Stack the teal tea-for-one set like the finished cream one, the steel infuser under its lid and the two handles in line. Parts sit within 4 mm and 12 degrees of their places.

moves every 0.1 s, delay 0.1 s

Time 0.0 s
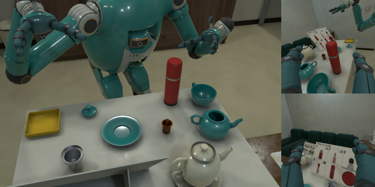C540 R445571382553506415416493447126t500425646i512574647m488574647e382635440 L553620465432507427431528567126t500575645i512426647m488426647e576674553

hold
B495500500
B481500500
B466500501
B457500501
B458500500
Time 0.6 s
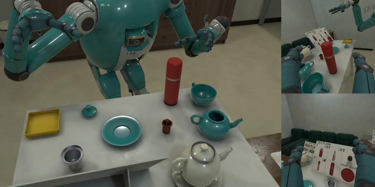C540 R439571389553506415416493447126t500425646i512574647m488574647e378635445 L547620473432507427431528567126t500575645i512426647m488426647e572674559

B470500500
B487500500
hold
hold
hold
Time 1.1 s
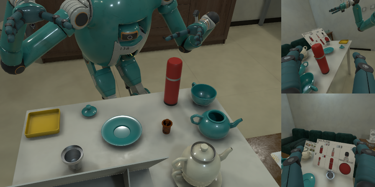C540 R433571398553506415416493447126t500425646i512574647m488574647e370635456 L541620481432507427431528567126t500575645i512426647m488426647e564674570

hold
hold
hold
hold
hold
L508502498504497499500
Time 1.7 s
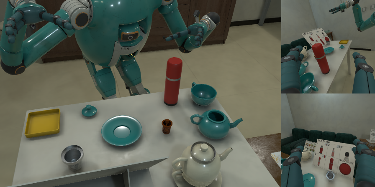C540 R433571398553506415416493447126t500425646i512574647m488574647e371635456 L541620481432507427431528567126t500575645i512426647m488426647e564674569

L517506494509494498500
L520513486513492498500
L519520478514491498500
L519522475514490498500
L520521475515490497500
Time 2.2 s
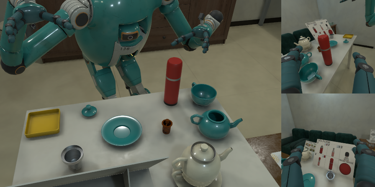C540 R433571398553506415416493447126t500425646i512574647m488574647e371635456 L549626475441521422425519563126t500575645i512426647m488426647e571670569

L522520475515490497500e514488485
L523520475515490497500e512488483
L522520476515490498500e512487483
L521521476514490497500e512487483
L517524477514491497500e508489482
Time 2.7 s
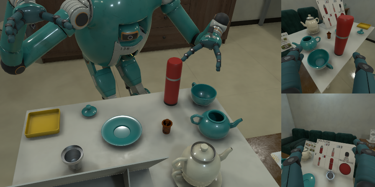C540 R433571398553506415416493447126t500425646i512574647m488574647e371635456 L561638462456545422415507552126t500575645i512426647m488426647e578663561

L512525479513491497500
L506522483511492498500
L501518488509494499500
L499510494505497499500
hold
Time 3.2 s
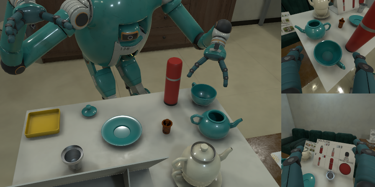C540 R433571398553506415416493447126t500425646i512574647m488574647e371635456 L566650452469563429408500540126t500575645i512426647m488426647e580659553

hold
hold
L497511494t500496500i500504500m500504500
L494521489t500488500i500512500m500512500
L493525487500500499500t500488500i500512500m500512500e489509496
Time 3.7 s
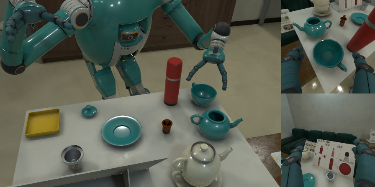C540 R433571398553506415416493447126t500425646i512574647m488574647e371635456 L565654450470565430408500540126t500573646i512428647m488428647e580659552

L494522488500500499500t500490500i500511500m500511500e489508496
L496519490t500493500i500511500m500511500e492505497
L497513493t500494500i500509500m500509500e495503498
L498508497t500494500i500504500m500504500e497502499
L499503499t500499500i500499500m500499500e498501499
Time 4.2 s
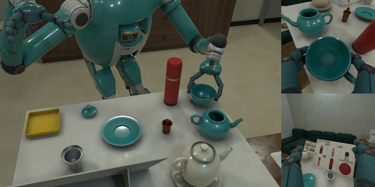C540 R433571398553506415416493447126t500425646i512574647m488574647e371635456 L563664445470565430408501540097t500559646i512444647m488445647e575662551

Lt500499501i500504500m500504500
Lt500492502i500511501m500511501
Lt500486502i500515501m500514501
Li500513501
L500495498t500482500i500516500m500516500
L500487493
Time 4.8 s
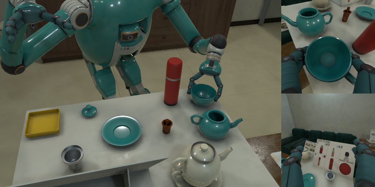C540 R433571398553506415416493447126t500425646i512574647m488574647e371635456 L563664445470565430408501540094t500558646i512446647m488446647e575663551

L499477484500499500500t500483500
L497468474500498500500
L495464466500497500500e500478459
L493463460500496500500e496475455
L490464458500496500500e493472455
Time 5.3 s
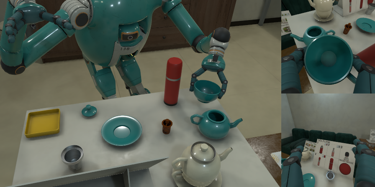C540 R433571398553506415416493447126t500425646i512574647m488574647e371635456 L562650432473565429407500537092t500556646i512447647m488447647e576655538

L487464457500496500500e491469457
L483466458500496500500e487468459
L480468459499496500500t500486501i500514500m500514500e484468462
L476469459499496499500t500487501i500513500e480467464
L471472461500496499500e477467466
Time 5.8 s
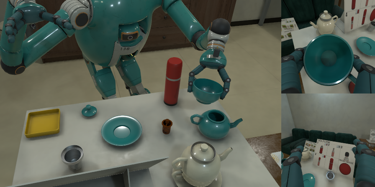C540 R433571398553506415416493447126t500425646i512574647m488574647e371635456 L553632409478565427405501530092t500556646i512447647m488447647e571639515

L465475463500496500500t500488501m500513500e474469469
L460479467499496500500i500512500e471472473
L455484473499495500500t500489501m500512500e469477477
L449489479499495500500i500511500
L446498486500496500500e474487487
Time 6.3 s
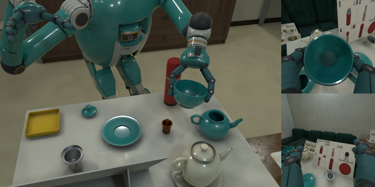C540 R433571398553506415416493447126t500425646i512574647m488574647e371635456 L533621391484565426402501522092t500557646i512447647m488448647e556622499

L445503493500496500500t500489501m500511500e480489491
L446511500500496500500e483495494
L448516506499496500500e488499497
L450522510499497500500t500490501e491501498
L454528513500497500500i500510500e491502498
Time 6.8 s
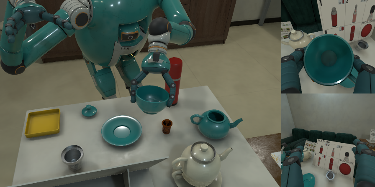C540 R433571398553506415416493447126t500425646i512574647m488574647e371635456 L504626390490565424401502515092t500557646i512447647m488447647e545618494

L457533515501496500500e492502499
L461537516500496501500m500510500e492504499
L468539514500497501500e493503499
L476540512500497500500e494501499
L485536509500497500500e495501499
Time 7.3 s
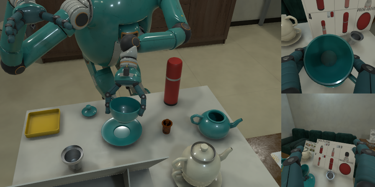C540 R433571398553506415416493447126t500425646i512574647m488574647e371635456 L484645397495564424400501508092t500557646i512447646m488448647e541620493

L492530505e497501499
L497520502501499500500e499500500
L500508501e499499500
Le500499500
hold
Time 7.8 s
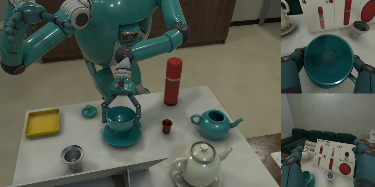C540 R433571398553506415416493447126t500425646i512574647m488574647e371635456 L481656399497565424400502505092t500557646i512447646m488447647e539620493

L500500500t500491501i500509500
L500501499503500499500
L500504499509500497500
L500506499512500495500
L500508499511500495500
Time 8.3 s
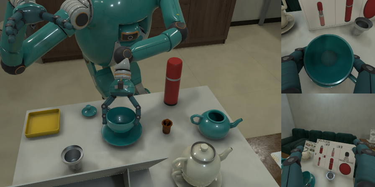C540 R433571398553506415416493447126t500425646i512574647m488574647e371635456 L481658399499571430400504505092t500557646i512447646m488448647e537618492

L500510500508500497500
L500511501
L500510500
L500509500
L500506500
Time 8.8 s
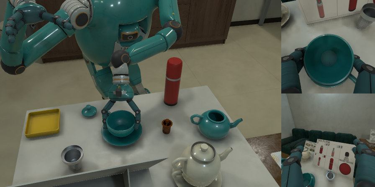C540 R433571398553506415416493447126t500425646i512574647m488574647e371635456 L481664399502577436400507506092t500557646i512447646m488448647e531617491

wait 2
Lt500494501i500506500m500507500
L501500499500500500500t500498500i500502500m500502500
L501499499t500501500i500499500m500499500
R502501500 L501497500t500502500i500498500m500498500
R512507497501498501500 L501491503t500503500i500497500m500497500
R525513495503496503500 L503482506t500504500i500496500m500496500
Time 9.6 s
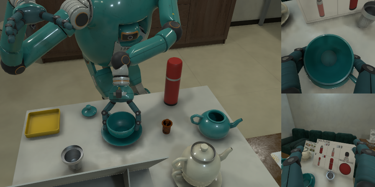C540 R433571398553506415416493447126t500425646i512574647m488574647e371635456 L481664399502577436400508506096t500559645i512446646m488446646e531617491

R536519493504494505500 L507472509t500509500i500487500m500487500
R544523494504493506500 L513463512t500514499i500484500m500486500
R547526494505493506500 L519457514t500514499i500489500
R548526496505493506500 L524455514t500504500
R548526497505492505500 L528456515i500501500
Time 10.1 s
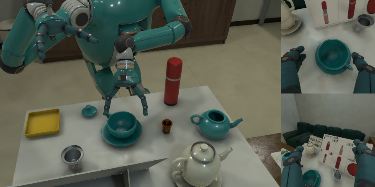C540 R453582395561517422422490438126t500425646i512574647m488574647e372630451 L487648404502577436400508506126t500574645i512429646m488431646e541610491

R548526498505492505500 L530457516t500495501
R547527498505493506500 L532459517e531485509
R547527500505493506500 L534462518
R547527501506492506500 L536466521
R547527502506492506500e521478478 L537470524
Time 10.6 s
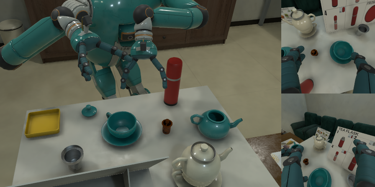C540 R479596394568530433433489427126t500425646i512574647m488574647e377619442 L503626413502577436400507506124t500571646i512430646m488430646e558601496

R547527503505492506500e527486477 L538477529
R548527503505492505500e533497477 L539485533
R548527504505492505500e539508478 L536496538500500499500
R547528506505492506500e545516480 L531509541
R547529507505492506500e547519483 L524522541
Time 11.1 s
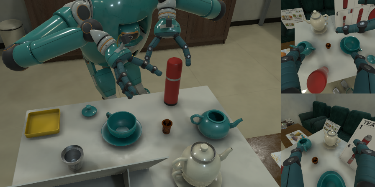C540 R504611396573544447445490417126t500425646i512574647m488574647e393614430 L523615430502577436400508506124t500571646i512430646m488430646e578598508

R547529508505493506500e547517486 L517530540
R547529508505493506500 L510536536
R546529509505492506500 L505538532
R545531509506492506500 L500535526
R544531510505493505500 L498528519
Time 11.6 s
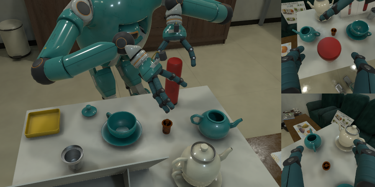C540 R530627400573557462459492409126t500425646i512574647m488574647e418623423 L531631451502577436401508506124t500571646i512430646m488430646e592610523

R543532510505493505500 L498516510
R541533509505493506500 L500505503
R537532508505493505500 L500500500
R532531506504494504500
R523526504503495504500
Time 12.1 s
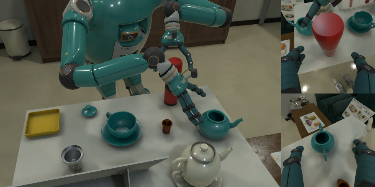C540 R553645406571567478472498404126t500425646i512574647m488574647e440628424 L531639456502577436401508506124t500571646i512430646m488430646e593615526

R515520501502496503500
R507511500
hold
L500500500
hold
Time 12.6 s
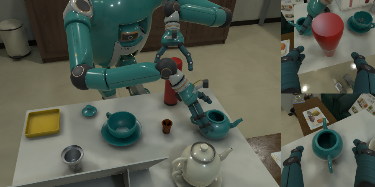C540 R560654407569571484477500403126t500425646i512574647m488574647e447630426 L530639456502577436401508506124t500571646i512430646m488430646e593615526

R500500499
hold
R504505500
R510513500
R514519499
R513521498500500499500
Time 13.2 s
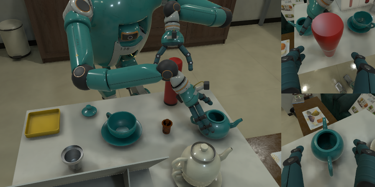C540 R562656407569571484477500403126t500425646i512574647m488574647e449631427 L530639456502577436401508506124t500571646i512430646m488430646e593615526

R510519498
R507516499
R505509499
R502504499
hold
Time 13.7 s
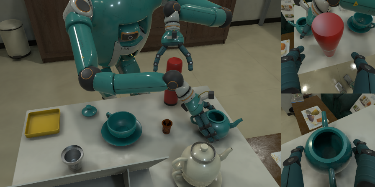C540 R567665406569570484477500403126t500425646i512574647m488574647e453634430 L531639456502577436401508506124t500571646i512430646m488430646e593615526

hold
Rt500508500i500492500m500492500
R500501500t500512500i500488500m500488500
Rt500511500i500489500m500489500
R500500500t500505500i500501500m500501500
R500499500t500508503i500495502m500495502
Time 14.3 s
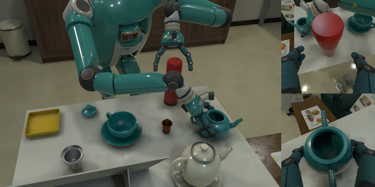C540 R567666406569570484477500403111t500435646i512563647m488563647e453634430 L531639456502577436401508506124t500571646i512430646m488430646e593615526

R500497500t500520504i500485503m500485503
R499490500t500528503i500477503m500477503
R497481500500501500500t500528502
R488469500500504500500t500530500i500477501m500476501
R478463500500507500500
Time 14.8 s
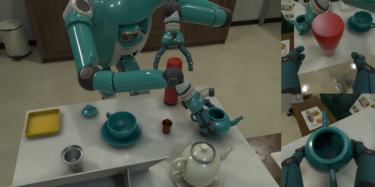C540 R566660406569570483476500403107t500438647i512562648m488563648e453633429 L531639456502577436401508506124t500571646i512430646m488430646e593615526

R467464500500508500500t500529500e474492491
R458470500501509500500m500475502
R451476499501510500500
R449480498500509500500
R447486498500509500500
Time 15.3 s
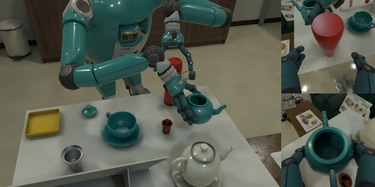C540 R545644405566570472460501408107t500438647i512562647m488563647e438628424 L531639456502577436401508506124t500571646i512430646m488430646e593615526

R447489499500509500500
R446492499500510500500
R446493498501510500500
R446496497501509501500
R446498497500509501500e451487513
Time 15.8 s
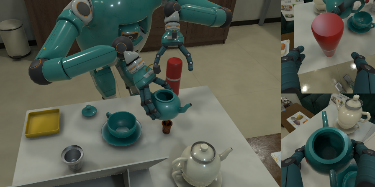C540 R516639404560570461445501417107t500438647i512562647m488563647e413624425 L531639456502577436401508506124t500571646i512430646m488430646e593615526

R445500496500510500500
R446502496500510500500
R450505497500508500500
R458508498500507501500
R470511498500506501500
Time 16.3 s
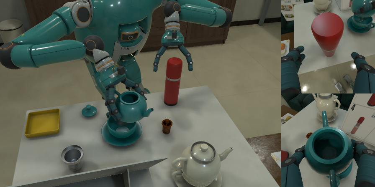C540 R488641401553570452432501427107t500438647i512562647m488563647e386614434 L530639456502577436401508506124t500571646i512430646m488430646e593615526

R482513498500505500500
R491509499
hold
hold
hold
R502504500500500501500
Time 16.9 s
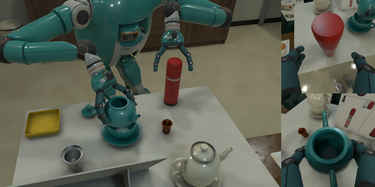C540 R481645401550570449428501431107t500438647i512562647m488563647e378611440 L531639456502577436401508506124t500571646i512430646m488430646e593615526

R504508500
R503511500
R501512500
R500511501
R500508501
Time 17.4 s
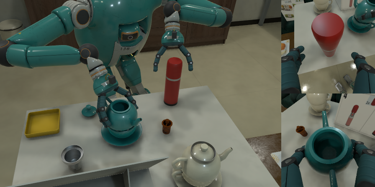C540 R483650400549571449428500431107t500438647i512562647m488563647e379614439 L531639456502577436401508506124t500571646i512430646m488430646e593615526

hold
hold
hold
R499500499t500514502i500488502m500487502
R499499499t500499500i500500501m500500501
Rt500499500i500502500m500502500
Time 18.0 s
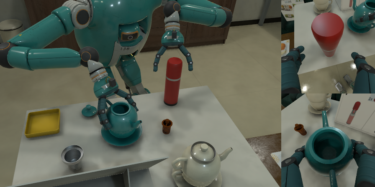C540 R482652400549570449428500431107t500438647i512562647m488563647e379616439 L531639456502577436401508506124t500571646i512430646m488430646e593615526

R499497500t500498500i500503500m500503500
R498491502t500497500i500503500m500503500
R495485504t500490500i500508500m500508500
R490475504500501500500t500492500i500508500
R486467502500502500500t500493499i500506499e488475507
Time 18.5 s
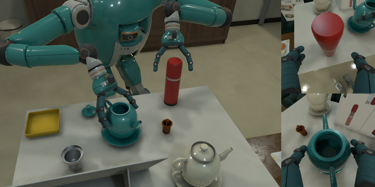C540 R481648401549570449428500431119t500432647i512568648m488569647e378612440 L531639456502577436401508506124t500571646i512430646m488430646e593615526

R480463494500506501500t500497499e490478507
R477466486500509502500m500501499
R485479489500506502500
hold
R499500499
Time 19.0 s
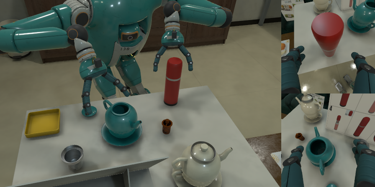C540 R472632398543571445422499438126t500425646i512574647m488574647e374603443 L531639456502577436401508506124t500571646i512430646m488430646e593615526

hold
R499499499499501500500t500504500i500496500m500495500
R493495497499503500500t500512500i500488500m500487500
R485491492499506501500i500488500
R478496482499508502500t500510500i500489500m500488500
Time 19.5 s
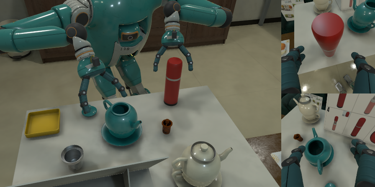C540 R470631397541571442420498440116t500433646i512566647m488565647e374603443 L531639456502577436401508506124t500571646i512430646m488430646e593615526

R473506473499509502500t500507500i500496500m500495500
R470513468499511502500t500506500i500496500m500495500
R470517468499511502500t500499500i500498500
R471520470499511502500t500506502i500490501m500489501
R472522472499511502500t500501499i500498499m500499500
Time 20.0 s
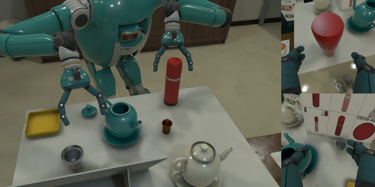C540 R455635381527571435410494456099t500441646i512558647m488556647e371608446 L531639456502577436401508506124t500571646i512430646m488430646e593615526

R477524476498510502500t500507500i500495500m500494500
R483524480498508502500t500516499i500489500m500490500
R491521485499506502500t500498499i500502500m500503500
R497517490
R499510495
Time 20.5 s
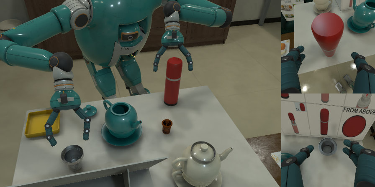C540 R445647370515571431405491470083t500450646i512550647m488549647e371612446 L531639456502577436401508506124t500571646i512430646m488430646e593615526

R499503499500501500500
Rt500499500
hold
R501501500t500506500i500497500m500497500
R502507497t500514500i500489500m500489500
R502513493i500489500
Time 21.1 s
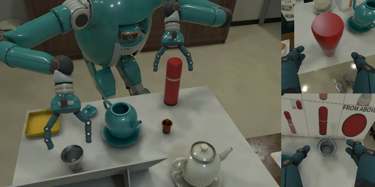C540 R445649369514571431405490471094t500444645i512555647m488555647e371613446 L531639456502577436401508506124t500571646i512430646m488430646e593615526

R502516492500499500500i500489500m500489500
R502515493i500489500m500489500
R502512494t500503500i500495500m500495500
R501509496t500504500i500495500m500495500
R500505498t500499500i500499500m500499500
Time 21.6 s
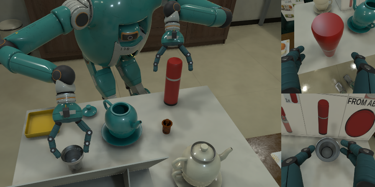C540 R446656366515571431405490470066t500457645i512539647m488540647e373616445 L531639456502577436401508506124t500571646i512430646m488430646e593615526

R500502499t500503500i500497500m500496500
Rt500507499i500494499m500492499
Rt500511499i500492499m500491499
R500499500m500491499 L499499501t500496500i500505500m500505500
R500492501t500512499i500493499m500487498 L492490506t500488500i500513500m500513500
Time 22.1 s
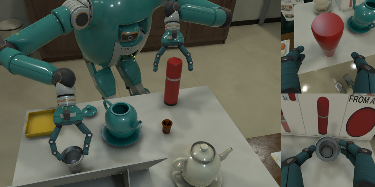C540 R446657365515571431405490470060t500459645i512534646m488539647e374617444 L531639456502577436401508506124t500571646i512430646m488430646e593615526

R501482502m500486498 L482480511
R504470504500499500500 L471472516499503500500t500491500i500512500m500512500
R508462508500497499500t500509499i500499500m500488499 L463469517498506499500t500494500i500512500m500512500
R514458515500496499500t500507500i500501501m500489499 L457470516497507499500t500495500i500513500m500512500e478469471
R518458520500496500500t500505500i500502501m500490499 L453473512497508499500t500494500i500512500m500512500e474463471
